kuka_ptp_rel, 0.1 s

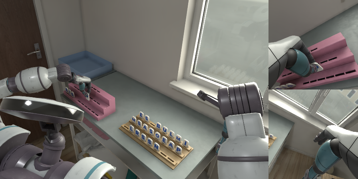R joints 110 107 -20 119 95 -108 43, 378 -579 1247, 1 0 -100, 87 -50 1, 119, tips 21 -14 152, 30 130 154, 6 130 155. L joints 131 69 -84 118 69 -67 45, 741 293 969, 8 -1 -100, -98 16 -9, 0, tips 21 -49 153, 24 -69 155, 9 -55 79. Torso joints 279. Camera -183 -473 1738, 77 34 -53, 41 -91 1

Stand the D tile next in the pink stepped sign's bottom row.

R: PTP_REL {A1 0.41, A2 0.43, A3 -0.83, A4 0.30, A5 0.12, A6 0.50, A7 -0.03}
L: PTP_REL {A1 -0.94, A2 1.28, A3 0.18, A4 -1.83, A5 0.96, A6 1.57, A7 -3.08}
L: GRIP(0.3)
SET_torso({t1 2.8})
